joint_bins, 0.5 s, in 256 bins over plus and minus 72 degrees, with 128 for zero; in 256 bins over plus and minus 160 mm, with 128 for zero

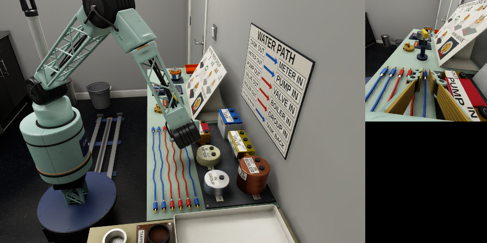R joints 38 48 102 47 79 25, 670 -193 26, 7 86 -50, 100 -8 0, 20. Torso joints 31. Camera 554 -1172 701, 10 83 -55, 99 -12 0

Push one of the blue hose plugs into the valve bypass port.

128 128 128 128 128 128 0 128
